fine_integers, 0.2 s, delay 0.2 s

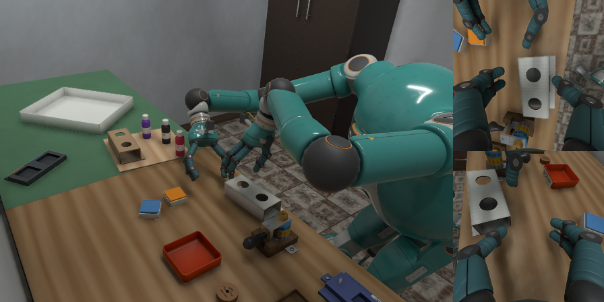R 573 21 57, -17 77 -61, 93 33 16, 71, tips 0 -45 146, 12 43 147, -12 43 147. L 482 54 94, 29 -6 -95, -83 -52 -22, 78, tips 0 48 145, 12 -47 147, -12 -47 147. Base. Camera 598 865 630, -7 -86 -51, -100 5 5
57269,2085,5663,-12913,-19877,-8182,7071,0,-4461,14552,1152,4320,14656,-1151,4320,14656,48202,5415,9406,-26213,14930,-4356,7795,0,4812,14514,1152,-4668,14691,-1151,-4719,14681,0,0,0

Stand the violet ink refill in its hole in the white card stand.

59229,-1189,12097,-13261,-19723,-8354,4909,0,-3325,14552,1151,3176,14657,-1152,3176,14657,47364,6333,11535,-26212,14930,-4365,7735,0,4806,14516,1151,-4707,14690,-1152,-4681,14682,-1,-16,0
